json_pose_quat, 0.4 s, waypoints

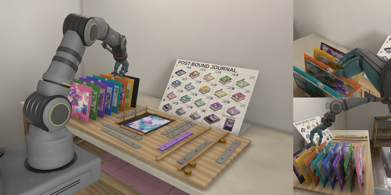R 572 249 1018, -5 45 -89, 100 0 -6, 17, tips 13 24 105, 18 54 105, 3 54 105. Base. Camera -279 -631 1254, 75 60 -28, 64 -77 5
{"arm": {"position": [0.572, 0.249, 1.018], "rotation": [0.183, -0.692, -0.683, -0.144], "gripper": 0.017, "thumb": [0.013, 0.024, 0.105], "index": [0.018, 0.054, 0.105], "middle": [0.003, 0.054, 0.105]}, "base": [0.000, 0.000, 0.000]}

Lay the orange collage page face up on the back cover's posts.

{"arm": {"position": [0.563, 0.250, 0.988], "rotation": [0.185, -0.693, -0.682, -0.142], "middle": [0.004, 0.054, 0.106]}}
